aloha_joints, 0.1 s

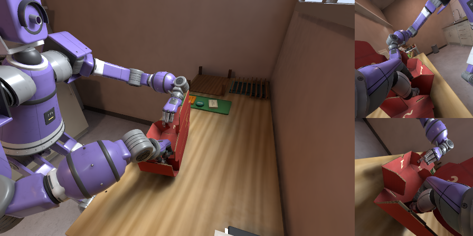R joints 94 39 -73 91 87 -53 -51, 561 -63 868, 28 0 -96, 1 100 1, 0, tips 15 43 124, 16 55 125, 6 46 63, -10 43 55. L joints 78 40 -45 71 115 -87 -76, 505 154 879, -16 -34 -93, 8 93 -36, 2, tips 15 -35 124, 16 -60 124, 6 -43 72, -10 -41 65. Torso joints 403. Base. Camera 691 -450 1372, -16 79 -59, 98 19 -2
[1.363, 0.703, -0.791, 1.232, 2.006, -1.520, -1.327, 0.02, 0.015, -0.035, 0.124, 0.016, -0.060, 0.124, 0.006, -0.043, 0.072, -0.010, -0.041, 0.065, 1.634, 0.686, -1.282, 1.593, 1.521, -0.926, -0.891, 0.00, 0.015, 0.043, 0.124, 0.016, 0.055, 0.125, 0.006, 0.046, 0.063, -0.010, 0.043, 0.055, 0.403, 0.000, 0.000, 0.000]

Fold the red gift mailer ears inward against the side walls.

[1.366, 0.700, -0.792, 1.223, 2.005, -1.524, -1.330, 0.08, 0.015, -0.030, 0.125, 0.015, -0.063, 0.126, 0.006, -0.044, 0.074, -0.010, -0.041, 0.067, 1.631, 0.681, -1.285, 1.578, 1.523, -0.929, -0.899, 0.00, 0.020, 0.072, 0.110, 0.022, 0.026, 0.110, 0.006, 0.045, 0.063, -0.010, 0.043, 0.055, 0.403, 0.000, 0.000, 0.000]
